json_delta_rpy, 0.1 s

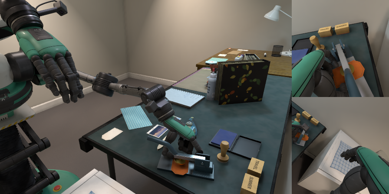R 596 24 277, 0 0 -100, 100 0 0, 96, tips 15 -12 123, 21 106 124, 4 106 125, -13 107 122, -28 104 102. L 790 244 6, 11 -32 -94, -93 -38 2, 27, tips 17 -19 107, 16 -76 108, 6 -45 63, -10 -43 55, -22 -42 51. Camera 1002 -188 429, -57 72 -40, 80 60 -3

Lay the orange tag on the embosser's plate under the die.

{"right": {"position": {"x": -0.1, "y": -0.1, "z": 0.0}}, "left": {"position": {"x": 0.0, "y": -0.1, "z": 0.0}, "grip": 0.12}}
